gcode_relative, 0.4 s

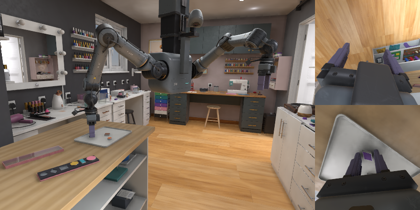R -123 -574 20, 0 0 -100, -90 44 0, 35. L 592 49 311, 0 0 -100, 0 -100 0, 94. Base. Camera 865 -1084 401, -67 72 -19, 73 68 2

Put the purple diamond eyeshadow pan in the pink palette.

T1 G91 G1 X0.0 Y0.0 Z0.0 A0.0 B0.0 C0.0 S18.3
